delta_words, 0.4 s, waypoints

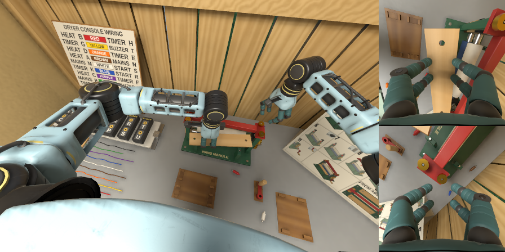R 344 482 371, 0 100 0, -43 0 90, 33, tips 19 -25 131, 19 25 131, -19 24 131, -19 -24 131. L 72 520 281, 0 100 9, 4 -9 100, 35, tips 19 26 129, 19 -26 130, -19 -25 130, -19 26 130. Base. Camera 1549, 0 84 55, 100 0 0

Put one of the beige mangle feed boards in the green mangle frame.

R left 1 open 1t500500500i500500500m500500500r500500500 L right 4 down 100 near 6 cw 12 tipright 1 close 15t500474490i500542477m500541477r500459478 B500500500
